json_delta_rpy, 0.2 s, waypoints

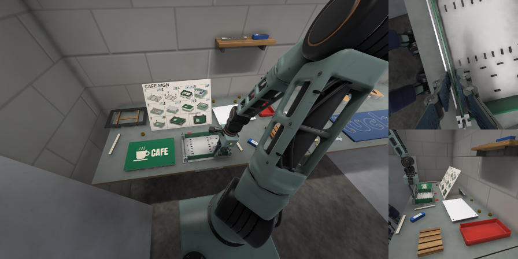R 334 -54 55, 0 20 -98, 100 -1 0, 14. Base. Head -8 50. Camera -4 124 690, 63 -9 -77, -15 -99 0

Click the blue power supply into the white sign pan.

{"arm": {"position": {"x": 0.4, "y": -4.1, "z": 14.0}, "rotation": {"roll": -0.5, "pitch": 0.1, "yaw": -0.5}, "grip": 0.32}, "base": {"forward": -0.1, "left": 0.1, "turn_left": 0.0}}
